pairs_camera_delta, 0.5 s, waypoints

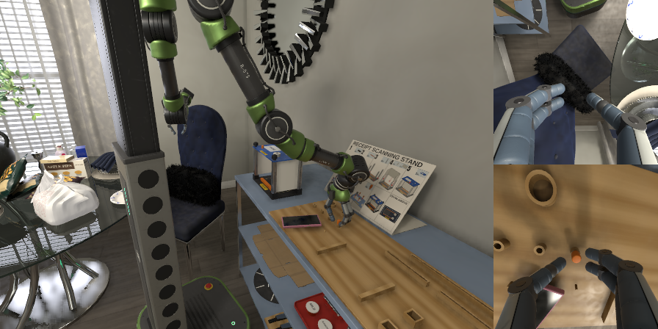R 361 219 957, 8 97 25, 56 17 -81, 28, tips 0 -23 146, 12 23 147, -12 22 147. L -438 -208 1546, 1 94 35, -97 9 -21, 32, tips 0 25 145, 12 -25 146, -12 -25 147. Base. Camera 582, -2 -94 -34

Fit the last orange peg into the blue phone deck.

R: position x=+0 y=+2 z=+1 rotation rx=+0.4 ry=-0.4 rz=-0.1 grip=-11 thumb thumb_x=+0 thumb_y=+6 thumb_z=+0 index index_x=+0 index_y=-6 index_z=+0 middle middle_x=+0 middle_y=-5 middle_z=+0 | L: position x=+0 y=+0 z=+0 grip=+1 thumb thumb_x=+0 thumb_y=-1 thumb_z=+0 index index_x=+0 index_y=+0 index_z=+0 middle middle_x=+0 middle_y=+0 middle_z=-1
